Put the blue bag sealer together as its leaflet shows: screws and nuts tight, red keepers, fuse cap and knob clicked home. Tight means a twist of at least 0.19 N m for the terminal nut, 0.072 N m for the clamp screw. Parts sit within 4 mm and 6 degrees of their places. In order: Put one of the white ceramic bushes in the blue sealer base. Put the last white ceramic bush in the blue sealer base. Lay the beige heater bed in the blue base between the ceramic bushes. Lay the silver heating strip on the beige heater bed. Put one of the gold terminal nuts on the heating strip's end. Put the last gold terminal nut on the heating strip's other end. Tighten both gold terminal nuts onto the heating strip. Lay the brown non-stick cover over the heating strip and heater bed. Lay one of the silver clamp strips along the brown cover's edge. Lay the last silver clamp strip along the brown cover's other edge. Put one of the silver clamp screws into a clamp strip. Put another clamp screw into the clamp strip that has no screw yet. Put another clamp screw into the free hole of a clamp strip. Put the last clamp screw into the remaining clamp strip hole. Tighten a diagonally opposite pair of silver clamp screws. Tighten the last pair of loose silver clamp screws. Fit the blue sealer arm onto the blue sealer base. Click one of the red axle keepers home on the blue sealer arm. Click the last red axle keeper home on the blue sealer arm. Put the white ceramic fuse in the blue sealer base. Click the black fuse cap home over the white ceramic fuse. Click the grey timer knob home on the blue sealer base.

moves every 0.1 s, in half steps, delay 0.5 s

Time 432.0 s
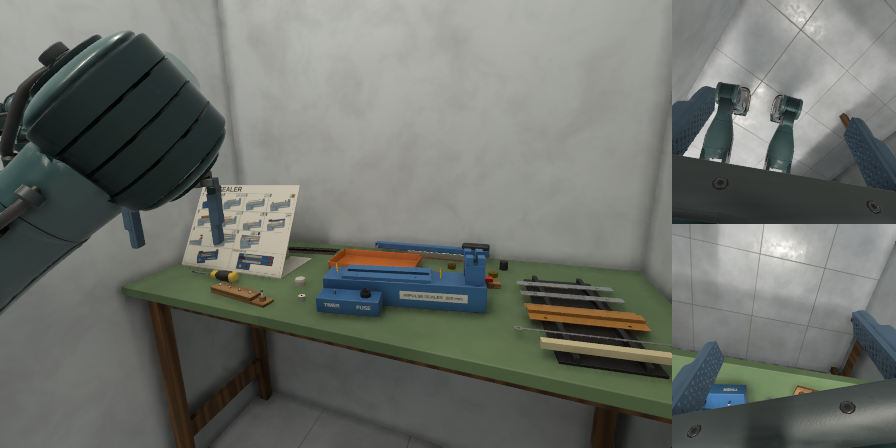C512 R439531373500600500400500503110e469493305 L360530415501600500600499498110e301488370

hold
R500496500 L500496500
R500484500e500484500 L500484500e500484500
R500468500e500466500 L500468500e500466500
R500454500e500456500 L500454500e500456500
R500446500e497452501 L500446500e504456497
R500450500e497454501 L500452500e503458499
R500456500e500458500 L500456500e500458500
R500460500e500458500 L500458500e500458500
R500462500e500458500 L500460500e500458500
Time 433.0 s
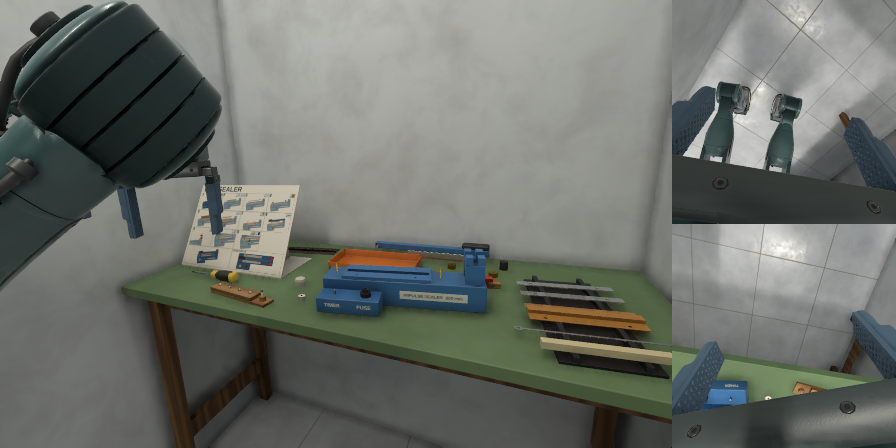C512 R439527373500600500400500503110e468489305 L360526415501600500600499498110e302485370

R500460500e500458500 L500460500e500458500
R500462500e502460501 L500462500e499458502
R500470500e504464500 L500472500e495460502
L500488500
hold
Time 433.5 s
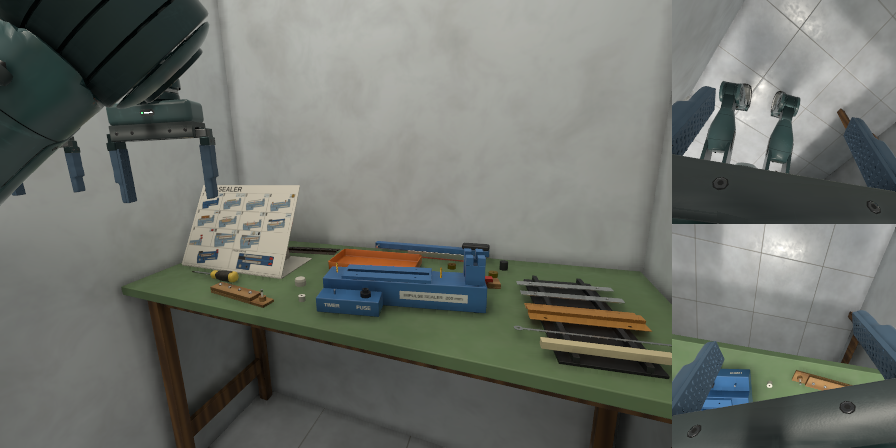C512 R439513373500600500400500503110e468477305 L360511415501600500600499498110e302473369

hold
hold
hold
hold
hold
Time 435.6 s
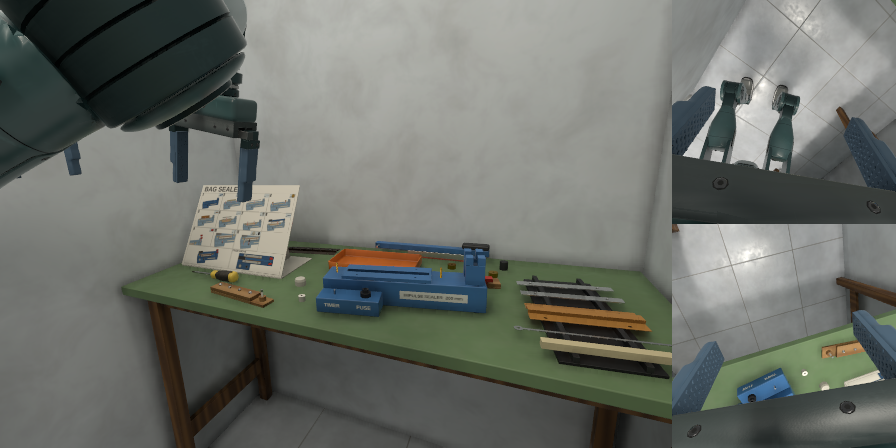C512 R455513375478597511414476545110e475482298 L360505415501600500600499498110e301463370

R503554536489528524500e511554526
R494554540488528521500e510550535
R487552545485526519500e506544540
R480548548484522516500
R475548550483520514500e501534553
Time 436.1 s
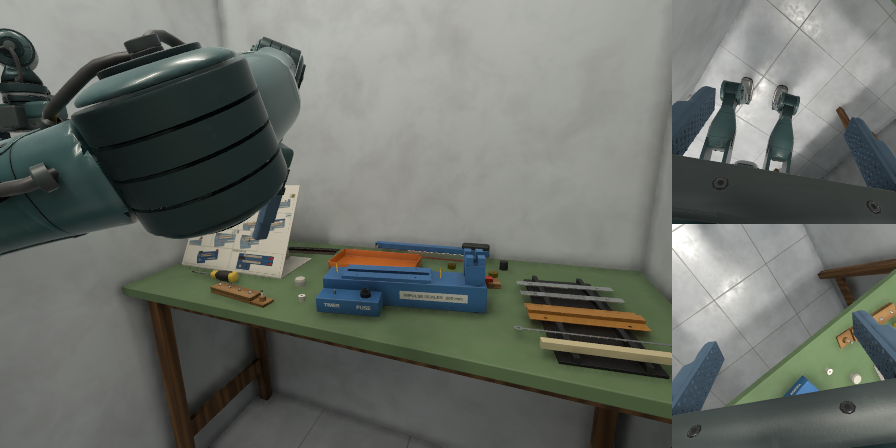C512 R461524379462591516437462567110e480496298 L360505415501600500600499498110e301463370

R471542553484518509500e497522555 Le499500502
R470536554482518504500e495512559
R465530559481518501500e491502566 Le499500502
R466528557481516497500e489492562 Le500502500
R473520549483516493500e488486555 Le502504501
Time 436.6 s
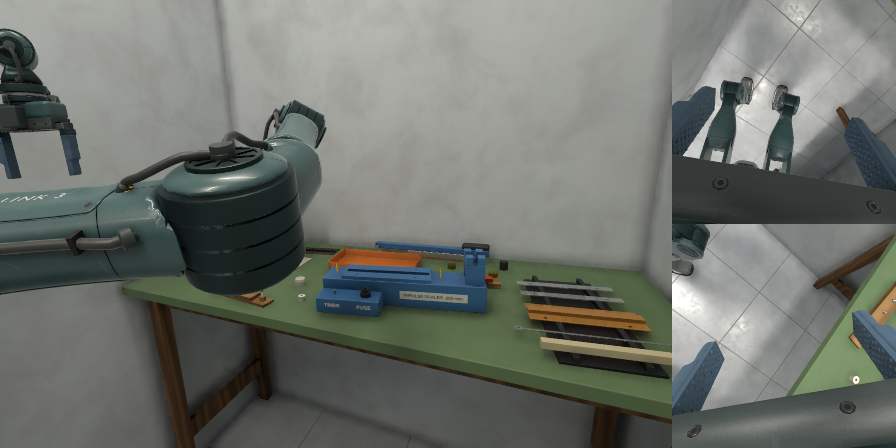C512 R458539392448584516466463586110e482509308 L360505415501600500600499498110e302463370

R479514546485516490500e485480551 Le502502501
R484508541487514486500e483474548
R489504533487510482500e482468545
R495498525487506477500e480464544
R502492522490506476500e480458537
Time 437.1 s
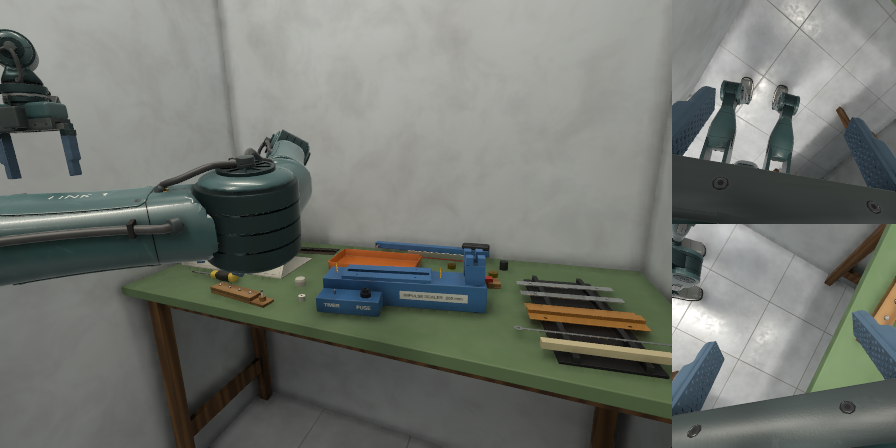C512 R450548406449585510481477595110e480512324 L360505415501600500600499498110e301463370

R510488519493508476500e481458531
R515484518493508476500e480458523
R519480515495508477500e479454521
R521476512496510477500e481458517
R523474508498510478500e484464512
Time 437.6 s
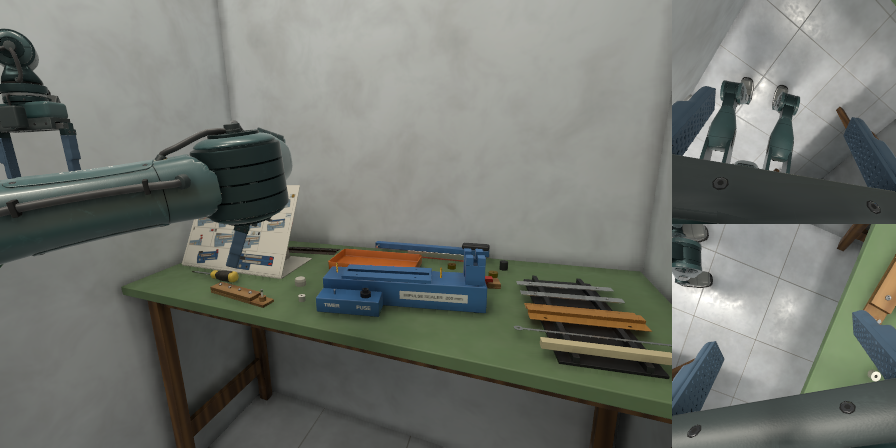C512 R447549415462592504488491599110e475504338 L360505415501600500600499498110e301463370

R524476506497508480500e484466509
R522478505498508483500e485470506
R518480505501506487500e488476505
R514484503501506489500e492482502
R511488501499504493500e494486503
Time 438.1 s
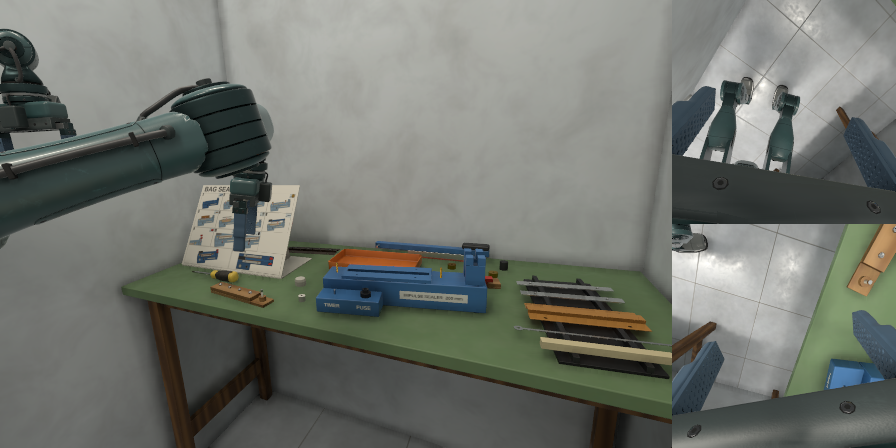C512 R451544419485599500495499600110e470493344 L360505415501600500600499498110e301464370

R509492500498502495500
hold
hold
hold
B501499500
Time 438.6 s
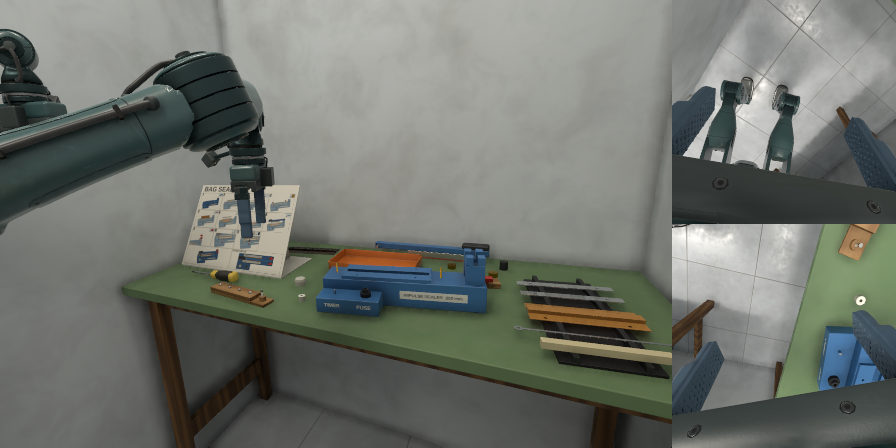C512 R456539421499600500502500600110e466485346 L360505415501600500600499498110e301464370

B504497498
B508494496
B514490494
B519486492
B524482490
B528478488
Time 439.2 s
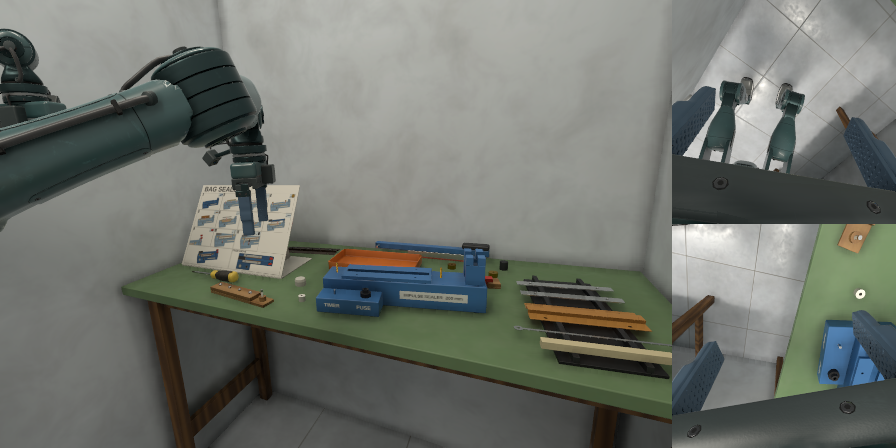C512 R457538421500600500502500600110e466484346 L360505415501600500600499498110e301463370

B532475486
B536473485
B539470483
R499500502 B542467481
B545465480
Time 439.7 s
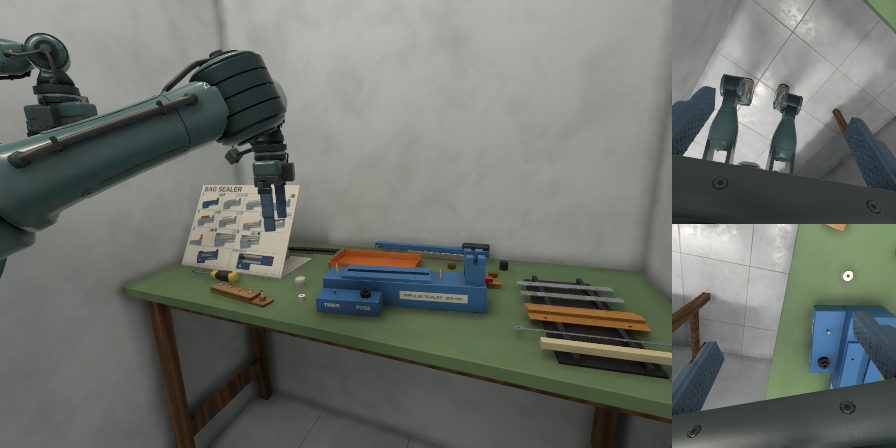C512 R468538427500600500505500600110e473484351 L371505424501600500600499495110e310463379

L502500501 B547464480
B549462479
B550461478
B551460478
B551460478
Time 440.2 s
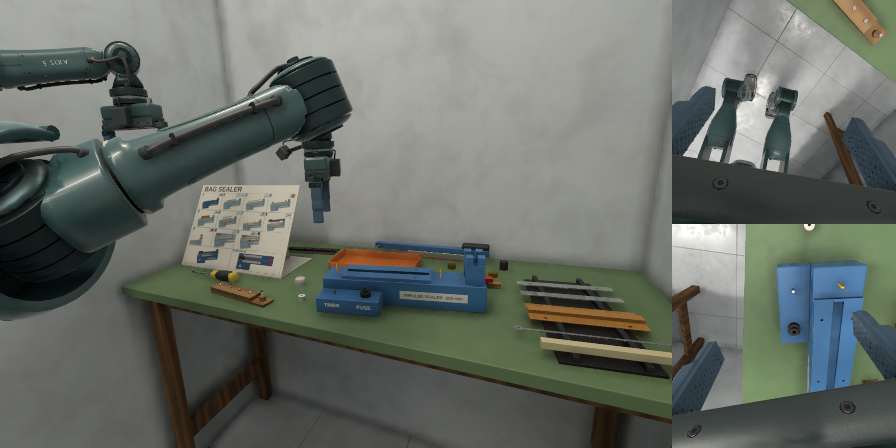C512 R494538439500600500511500599110e493484363 L396505443501600500599499489110e331463401

B551460478
B550461478
B549462478
B547463479
B545465480
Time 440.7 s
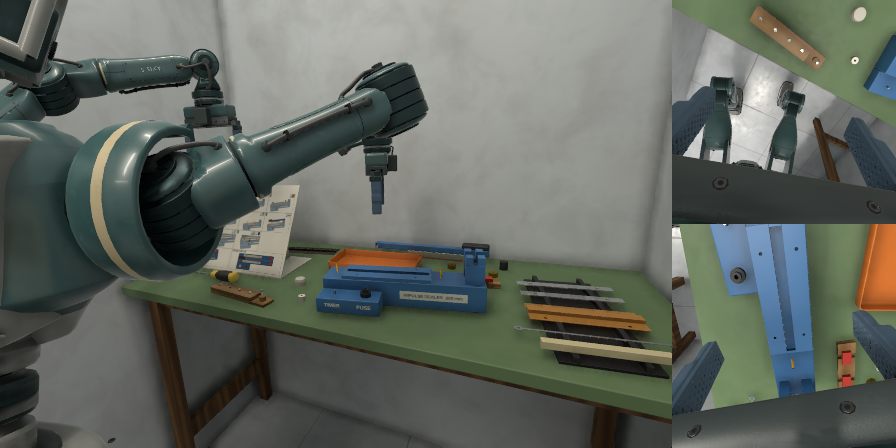C512 R527538453500600500519500598110e519484376 L430505464501600500598499481110e361464427

B543467481
B540469483
B536472485
B532476486
B528479487
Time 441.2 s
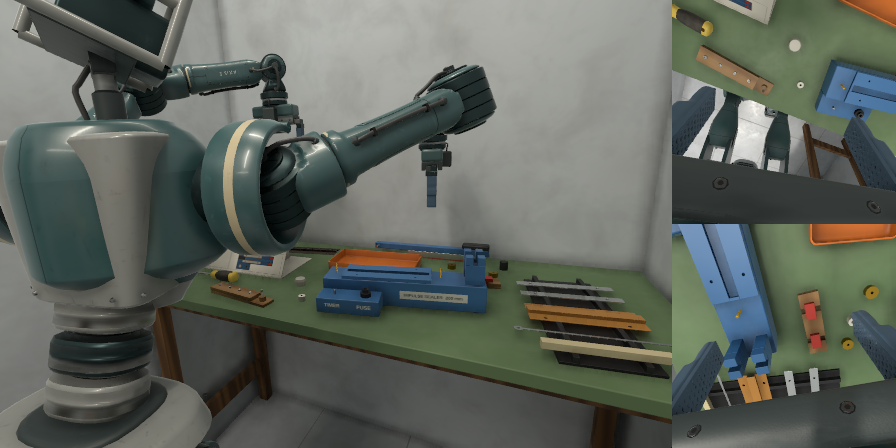C512 R561538463500600500527500596110e548484388 L466505483501600500596499473110e394464452

B524482490
B519485492
B514489494
B509493496
B504497498
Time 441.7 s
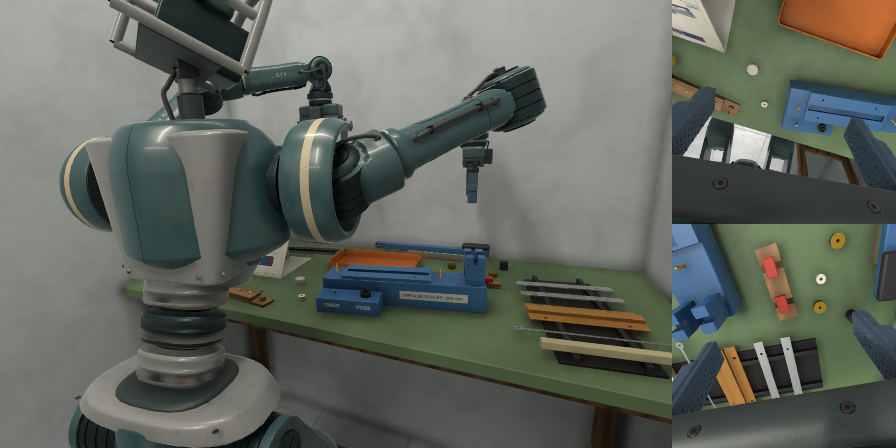C512 R587538469500600500533500594110e570484395 L493505494501600500594499467110e421464468

hold
hold
R498528508500498500460e505520507
R495562518500496500460e508534514
R494592524500496500460e507536524
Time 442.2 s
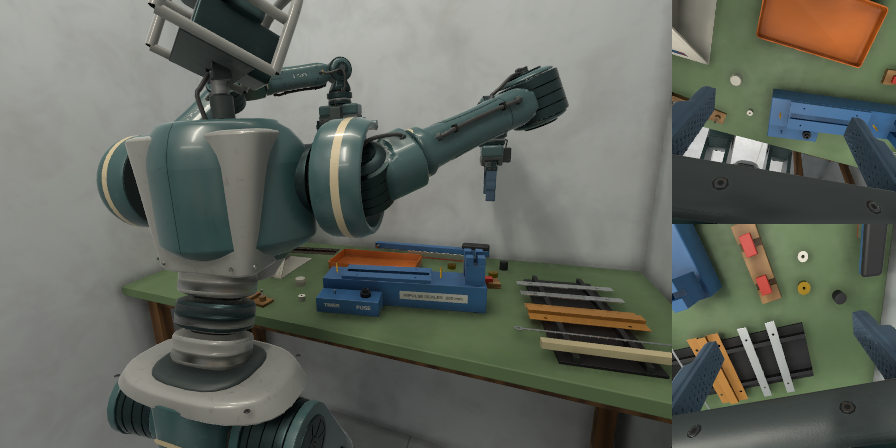C512 R598538471500600500535500594110e580484398 L504505499501600500594499465110e433464475

R491606529500496500460e501534530
R490614531500496500460e499540538
R490614531500494500460e496540541
R492608527500494500463
R494596524501496498500
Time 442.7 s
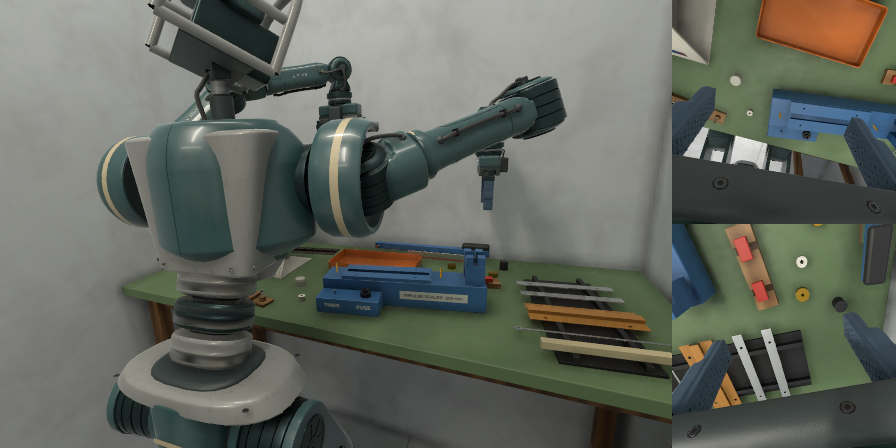C512 R597546474500600500534500594091e581488399 L504505499501600500594499465110e434464475

R494574519
R495552513500498500500
R499528506
hold
hold
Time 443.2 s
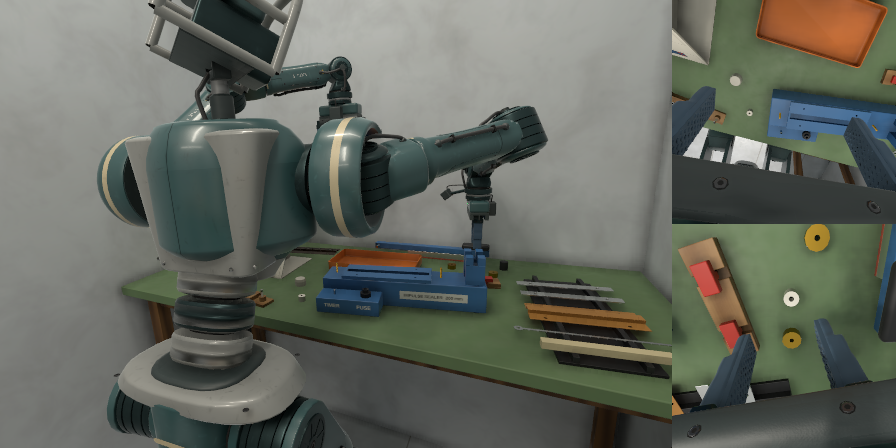C512 R594576481500600499529501596046e581498410 L504505499501600500594499465110e434464476

hold
hold
R498520499503500499500
R499540497
R502542496
R502528501
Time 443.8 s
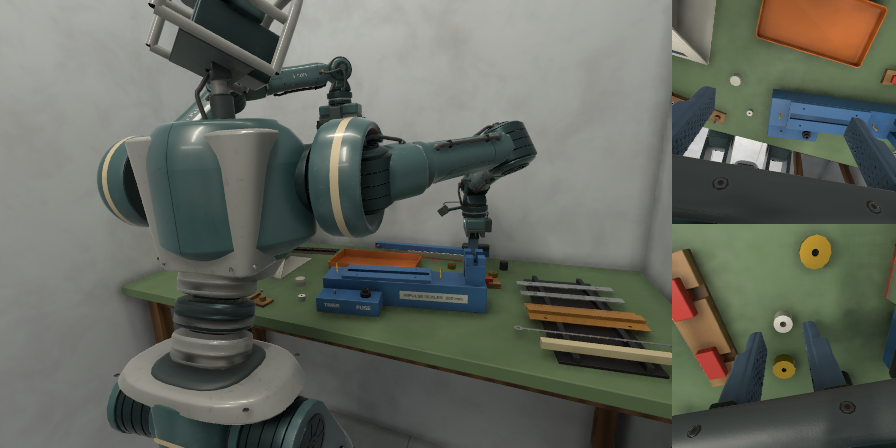C512 R593586483500600499528501596032e579504415 L504504499501600500594499465110e434464476

R499516502
R499508502
R500504500
hold
hold
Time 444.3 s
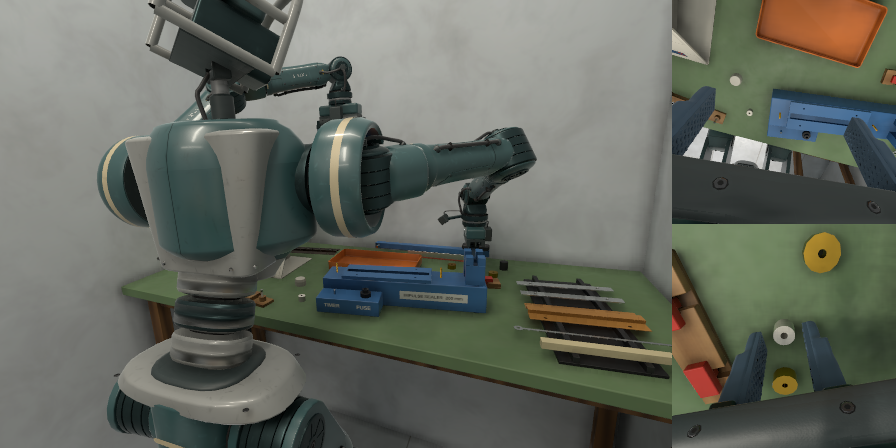C512 R594593483501600500528500596032e579507415 L504505499501600500593499465110e434464476

R500500500500500500468
hold
hold
hold
hold
hold
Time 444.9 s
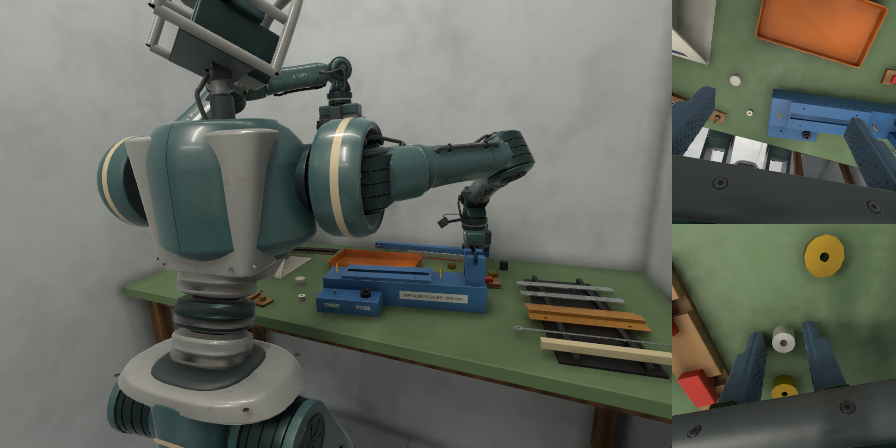C512 R593595483501600500528500596032e579508416 L504505499501600500593499465110e434464476

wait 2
R500492500
R500482500
R500464500
R498450499
R498448499e502472492
R500456500e500476496
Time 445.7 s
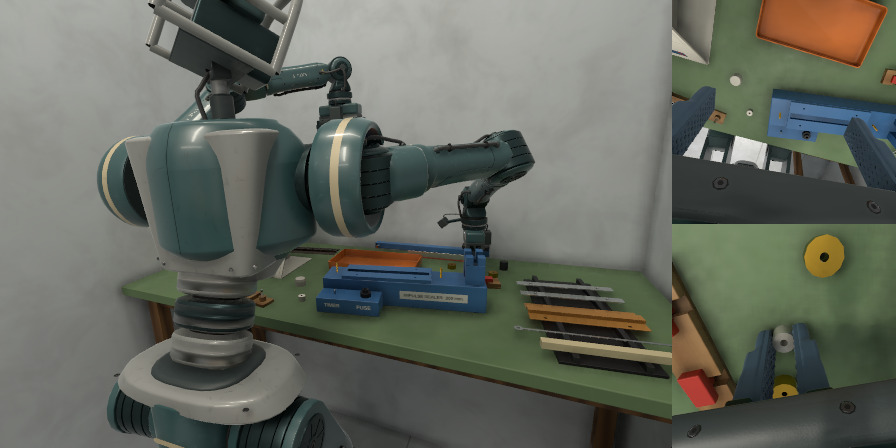C512 R593595483501600500528500596017e579509416 L504505499501600500594499465110e434464476

R500476500e500488500
R500492500
hold
hold
B498500496
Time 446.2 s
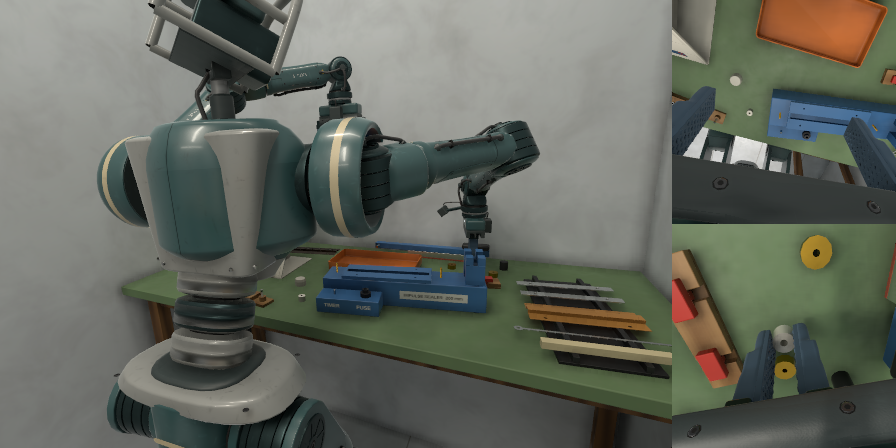C512 R593585483501600500528500596017e580504414 L504505499501600500594499465110e434464476

B493499483
B485499466
R500500496500500500500 B477500451
B471501440
B468501434
B469500434
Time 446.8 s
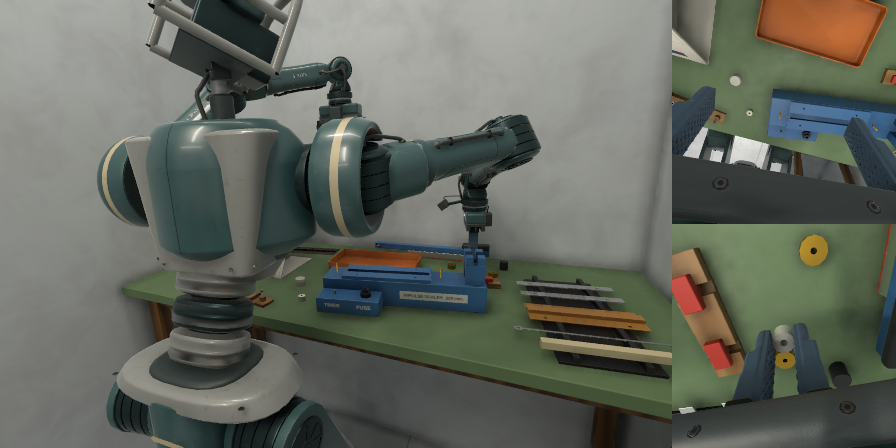C512 R593582483501600500528500596017e580502413 L504505499501600500593499464110e434464475

B472500440
B477500451
B484500466
B492500483
hold
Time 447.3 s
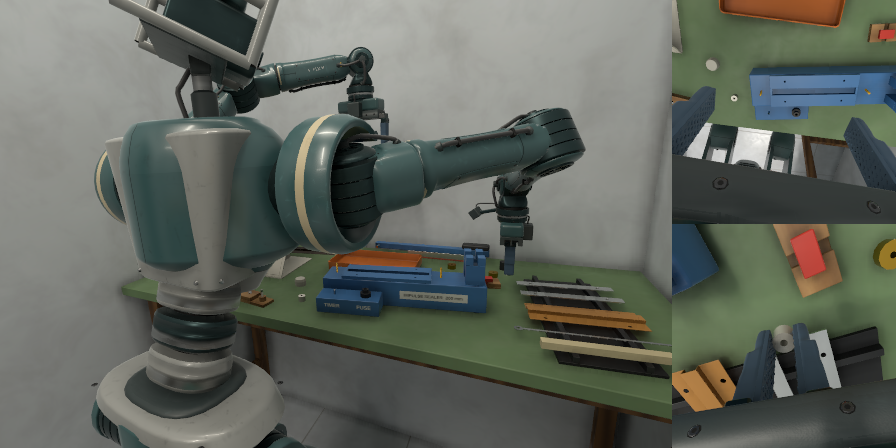C512 R603582443501600499546500589017e577502377 L519505475501600500585499448110e445464466

hold
hold
R501500498
hold
hold
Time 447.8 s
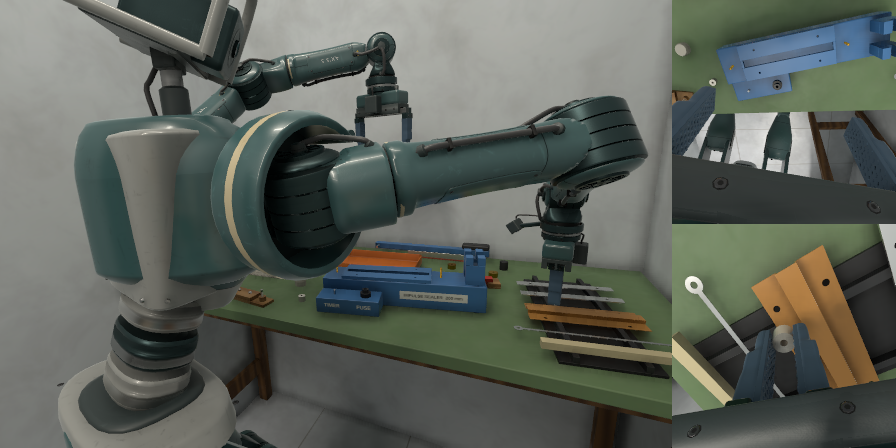C512 R605582408501600500559500581017e569502347 L527504453501600500576499435110e453464456

R485474510500494500500
R468446521500488500500
R448428533500482500500
R433424543500476500500
R426420551500472500500
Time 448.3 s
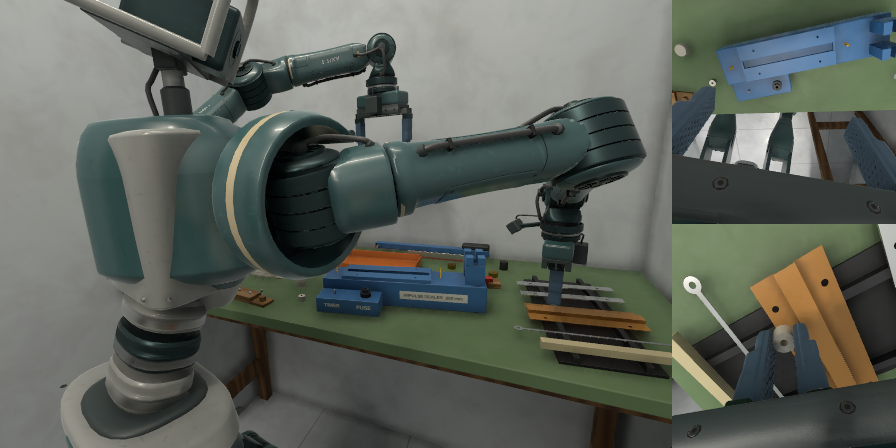C512 R605582409501600499559500581017e569502348 L527505454501600500576499435110e453464456

R422422551499472502500
R415438556499470502500e485462535
R409460562497466501500e484468546
R405486564498464499500e485482556
R406512562499466502500e486496559
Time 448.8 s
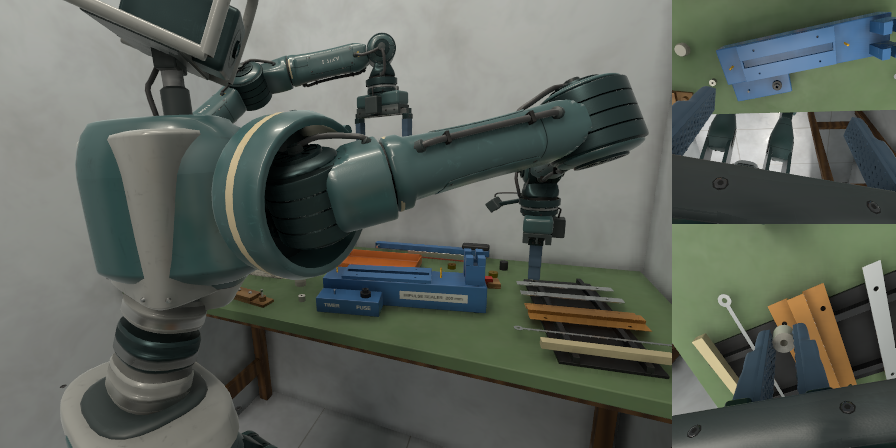C512 R595568415501600500548500588017e568495347 L527505453501600500576499435110e453464456

R424544552501472503500e489512553
R445566538502480501500
R467566523500488500500
R482552513500494500500
R493528505502496501500
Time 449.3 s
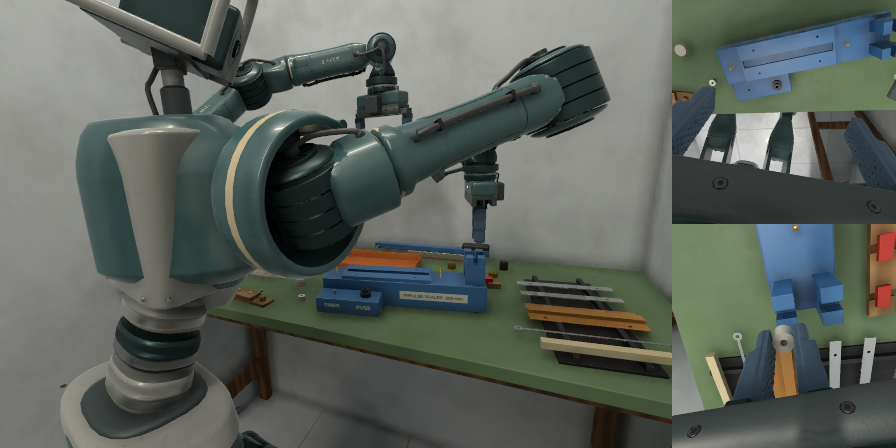C512 R572554431501600499520501598017e564487358 L527504453501600500576499435110e453463456

hold
hold
hold
hold
hold
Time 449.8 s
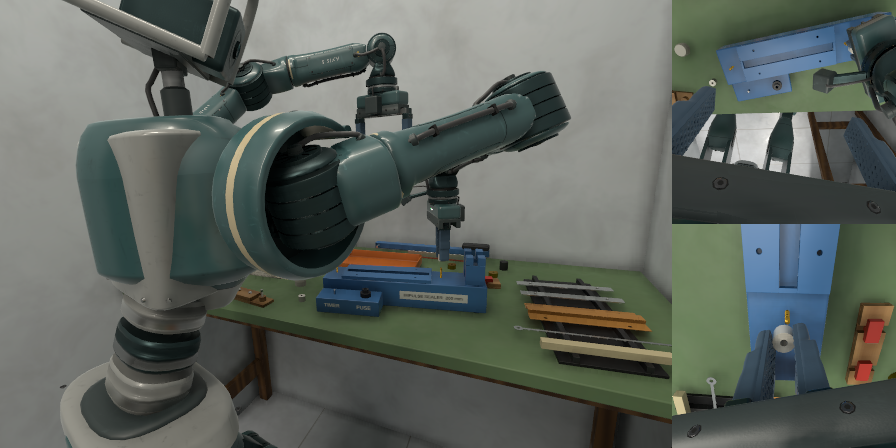C512 R558568440501600499503501600017e562492369 L527505454501600500576499435110e453464456

R502506501
R503512504
R501512503
R499510502
R500510500
R500510500
R500506500
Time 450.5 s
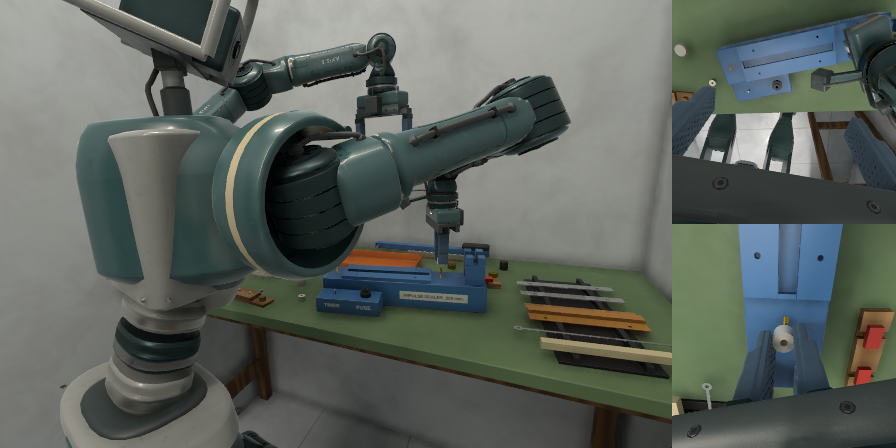C512 R558570440500600500502500600017e562493369 L527505453501600500576499435110e453464456

hold
hold
R500510500
R500518500
R500522500
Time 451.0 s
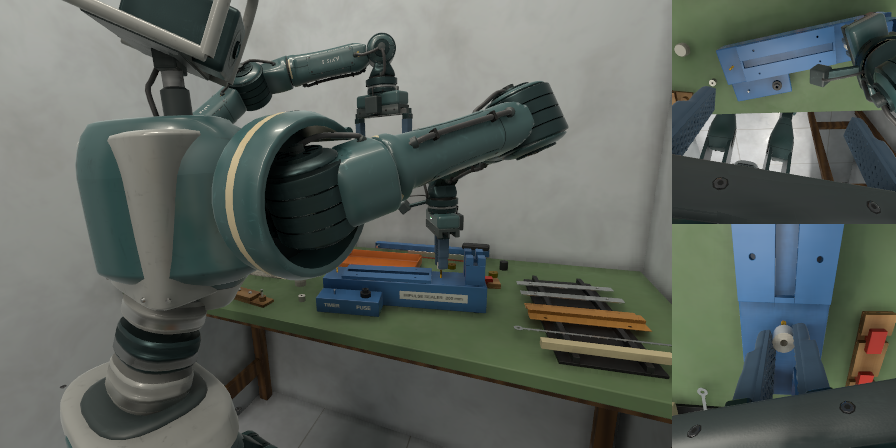C512 R558573441500600500502500600017e562494370 L527505453501600500576499435110e453464456

R500520500
R500516500
R500510500
hold
hold
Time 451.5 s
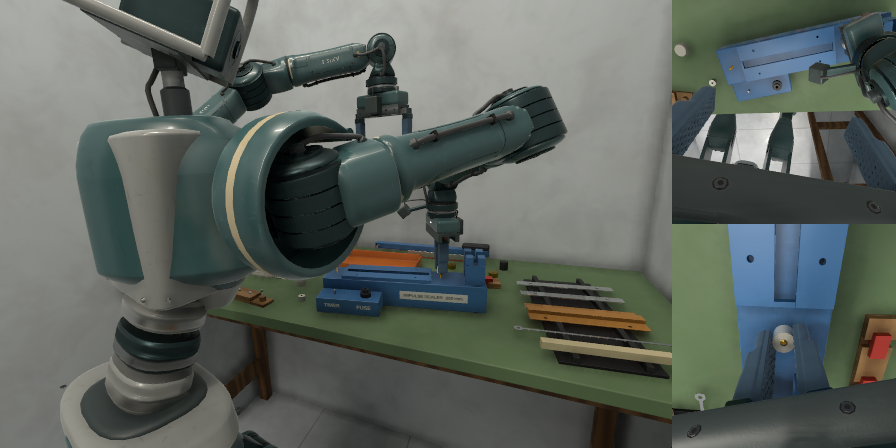C512 R558575441500600499502501600017e562495370 L527505454501600500576499435110e453464456

hold
R500502500500500500511 L474522502500502500460
R500500500 L449548502500502500460
R500488500 L430574503500504500460
R501472498 L424592501500504500460e432502556
R506448494 L421602502499504502460e435508551
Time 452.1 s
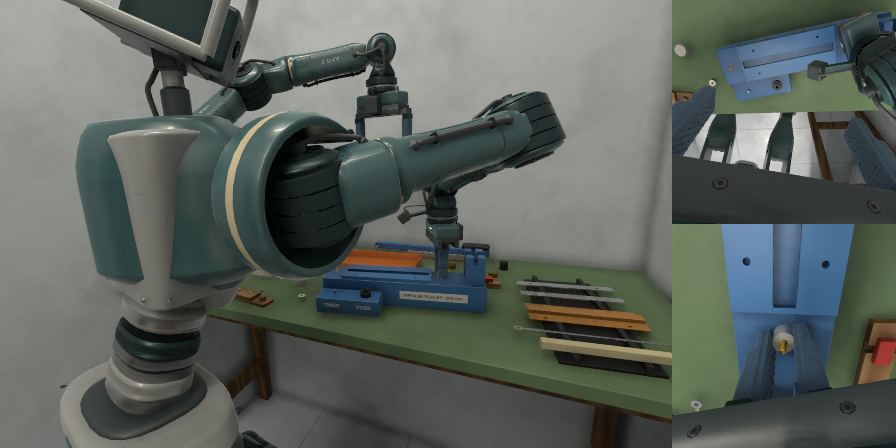C512 R558578441500600500502500600017e562497371 L527504453501600500576499435110e453464456

R512428486 L421604502499504502460e443514546
R528410470 L420604499499504502463e449518543
R546408454 L420604499499504502500e454522538
R564430433 L422604500500504500500e458524534
R579460418 L421604502500504500500e463526530
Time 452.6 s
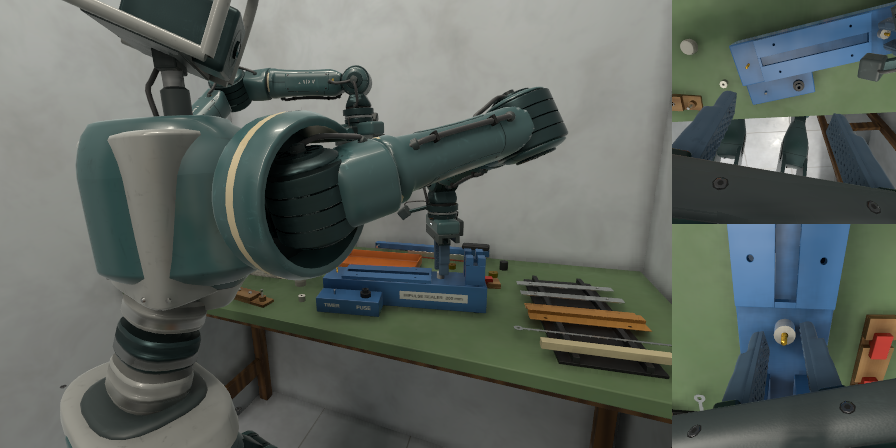C512 R558574441500600499502501600028e563496370 L512522454501600500574499433073e439463467

R584474414 L421602502499504502500e468528528
R578480420 L424602501499504502500e473536528
R561496440 L433600502500504500500e477560538
R540510460 L445594500500504500500e478584545
R520510481 L466578500e487582536
